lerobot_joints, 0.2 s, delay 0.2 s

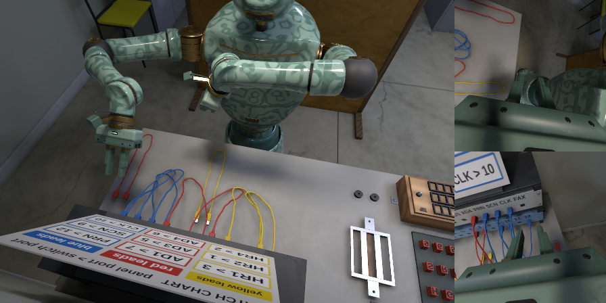R joints 115 64 -89 115 81 -80 -99, 623 -306 191, 76 0 -65, -1 -100 -1, 27. L joints 134 6 -95 103 -61 65 -23, 330 -133 201, -28 -43 -86, -96 10 26, 27. Torso joints 215. Base. Camera 904 83 805, -55 -14 -82, -23 97 -2
{"right_j1.pos": 114.8, "right_j2.pos": 64.5, "right_j3.pos": -89.0, "right_j4.pos": 115.4, "right_j5.pos": 81.2, "right_j6.pos": -79.6, "right_j7.pos": -99.5, "right_grip.pos": 24, "left_j1.pos": 133.8, "left_j2.pos": 6.0, "left_j3.pos": -95.4, "left_j4.pos": 102.9, "left_j5.pos": -61.2, "left_j6.pos": 65.3, "left_j7.pos": -23.4, "left_grip.pos": 24, "t1.pos": 214.9, "forward.pos": 0.0, "left.pos": 0.0, "turn_left.pos": 0.0}

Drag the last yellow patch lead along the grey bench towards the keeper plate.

{"right_j1.pos": 114.8, "right_j2.pos": 64.5, "right_j3.pos": -89.0, "right_j4.pos": 115.4, "right_j5.pos": 81.3, "right_j6.pos": -79.6, "right_j7.pos": -99.5, "right_grip.pos": 24, "left_j1.pos": 136.0, "left_j2.pos": 2.1, "left_j3.pos": -95.4, "left_j4.pos": 101.1, "left_j5.pos": -79.6, "left_j6.pos": 85.5, "left_j7.pos": -19.0, "left_grip.pos": 24, "t1.pos": 214.5, "forward.pos": 0.0, "left.pos": -0.1, "turn_left.pos": 0.0}
